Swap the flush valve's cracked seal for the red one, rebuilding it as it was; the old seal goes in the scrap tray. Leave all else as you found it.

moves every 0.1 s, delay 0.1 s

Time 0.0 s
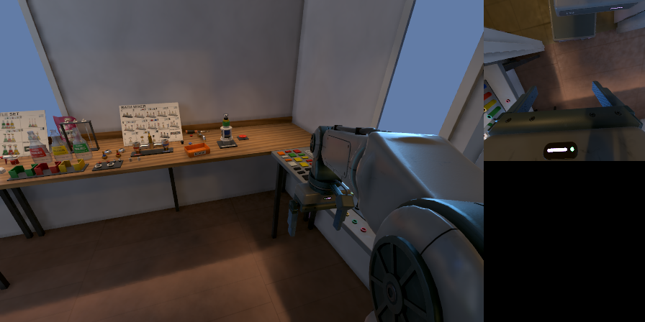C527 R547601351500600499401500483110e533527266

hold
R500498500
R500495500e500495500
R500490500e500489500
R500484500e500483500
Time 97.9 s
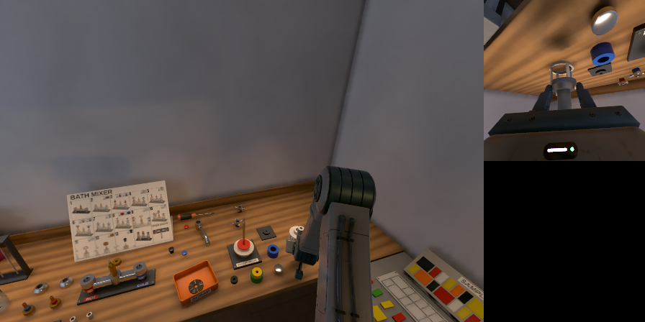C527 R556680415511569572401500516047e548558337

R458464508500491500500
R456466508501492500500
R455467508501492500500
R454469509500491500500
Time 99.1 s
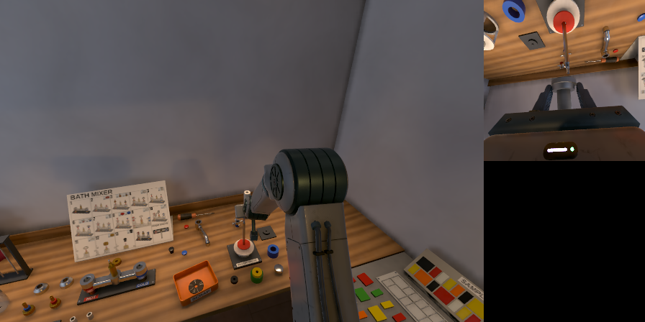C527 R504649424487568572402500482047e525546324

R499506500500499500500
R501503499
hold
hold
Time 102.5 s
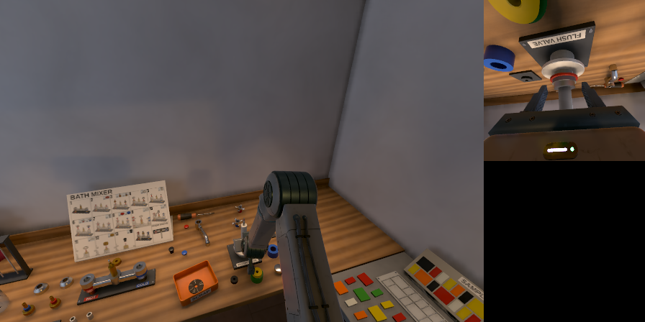C527 R506686419487568572402500482088e528566344

R540491483499507500500
R546498488500509500500
R548508495500509500500
R547516501500509500500
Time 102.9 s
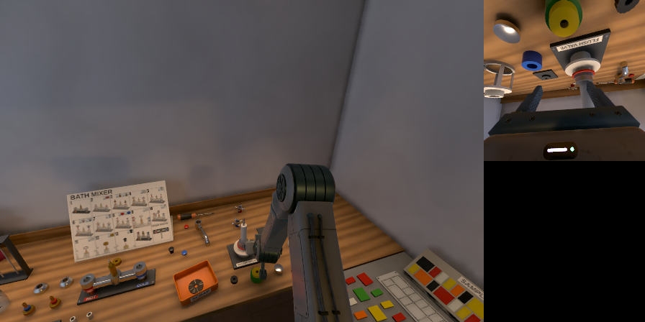C527 R524684413496568573400500494088e536562342

R537523508500507500500
R525526512500505500500
R514522511
R505516508
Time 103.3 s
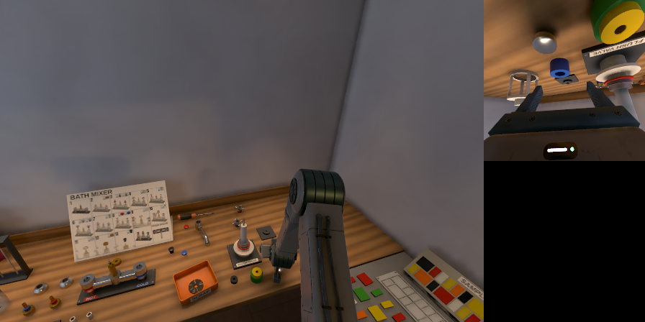C527 R536693417501568573400500502088e541571347

R501509505
R500505503
R500503501
hold
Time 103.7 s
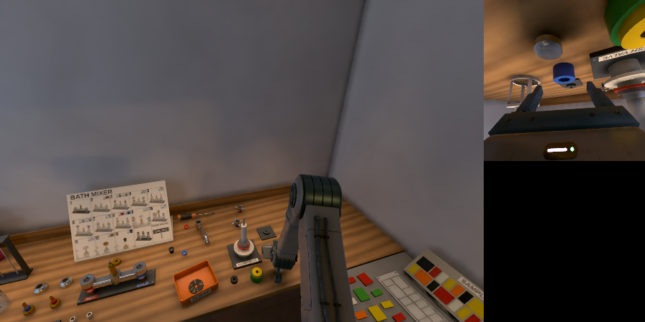C527 R537696419501568573400500502088e542573349

hold
hold
R500507504
R500514508500501500486
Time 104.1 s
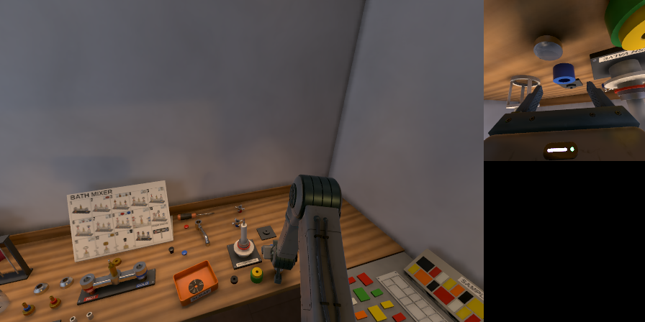C527 R536697420501568573400500502088e542574350

R500520511
R500521512
R500517509
R500511506
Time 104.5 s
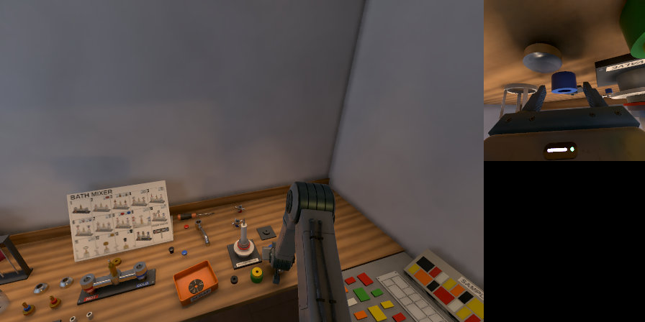C527 R536705424502568573400500503074e541582354

R500507504
R501504502
hold
R500501500
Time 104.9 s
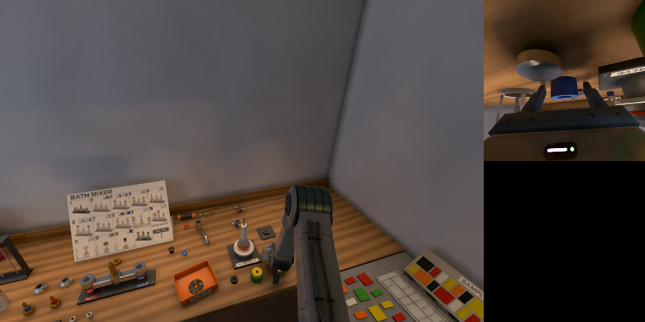C527 R537706425502568573400500503074e541584355

R500501500500500500472
hold
hold
hold
